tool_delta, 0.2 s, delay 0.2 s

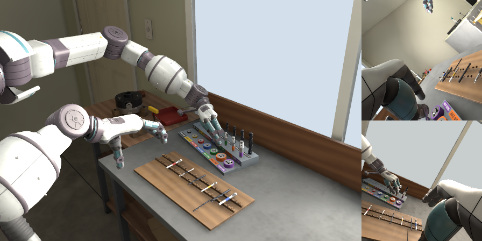R -145 507 858, 27 92 29, 83 -37 42, 119, tips 21 -14 152, 30 130 154, 6 130 154. L 117 686 1199, 39 79 -48, -10 55 83, 3, tips 22 -41 153, 24 -74 155, 8 -54 92. Base. Camera 790, -2 44 90, 100 5 0

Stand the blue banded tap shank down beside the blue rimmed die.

R499500500500500500500t500500500i500500500m500500500 L533391565481548469500t500500500i500500500m500500500 B500500500
